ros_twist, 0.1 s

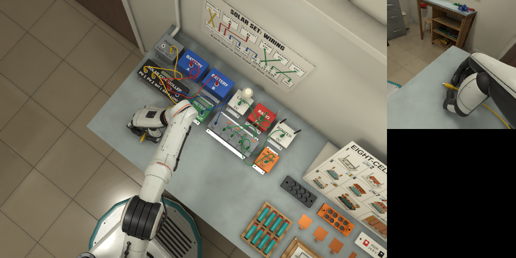R 440 368 -2, -35 -14 -93, -35 94 -1, 9, tips 24 45 154, 25 88 156, 9 62 105, -14 57 94, -30 56 85. Base. Camera 441 90 1404, 12 11 -99, 72 -70 1

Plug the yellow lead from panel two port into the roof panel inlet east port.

twist: {linear: {x: -0.004, y: 0.000, z: -0.006}, angular: {x: 0.00, y: 0.00, z: 0.00}}
gripper: {position: 0.003}
thumb: {thumb_x: 0.000, thumb_y: 0.000, thumb_z: 0.000}
index: {index_x: 0.000, index_y: -0.013, index_z: 0.002}
middle: {middle_x: 0.000, middle_y: 0.000, middle_z: 0.000}
ring: {ring_x: 0.000, ring_y: 0.000, ring_z: 0.000}
little: {little_x: 0.000, little_y: 0.000, little_z: 0.000}
cmd_vel: {linear: {x: 0.000, y: 0.000}, angular: {z: 0.00}}
